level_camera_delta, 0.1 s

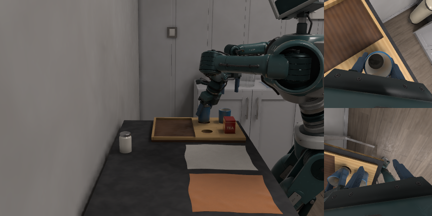R 353 391 1842, -1 100 1, 88 0 48, 82. L 201 471 1710, -31 90 32, 71 -1 70, 58. Base. Camera 543, 0 25 97, 100 0 0

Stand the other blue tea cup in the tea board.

R500500500 L499505500500500500490 B500500500
